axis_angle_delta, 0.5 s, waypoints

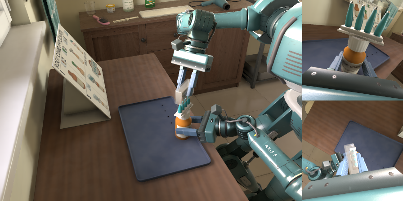R 436 16 197, 29 32 -90, 74 -68 0, 25. L 438 13 50, 84 -48 -25, -50 -87 0, 52. Base. Camera 608 638 637, -9 -80 -59, -99 14 -4

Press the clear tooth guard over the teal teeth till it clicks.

right position: 0.0 0.0 -3.3; gripper: 0.0
left position: 0.0 0.1 -0.4; rotation: 0.68 0.69 0.25 0.7; gripper: 4.7
